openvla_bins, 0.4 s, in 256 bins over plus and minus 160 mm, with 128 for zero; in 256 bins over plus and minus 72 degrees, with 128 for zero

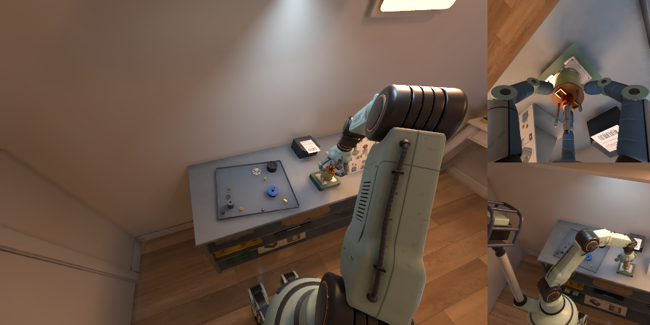R 425 36 798, 1 67 74, -57 -60 55, 52, tips 0 -34 136, 30 16 135, -30 16 135. Base. Camera 1515, 0 -67 -74

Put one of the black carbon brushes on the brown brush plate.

128 126 126 128 128 128 97 128 127 129 127 128 128 128 128 128 128 128 128
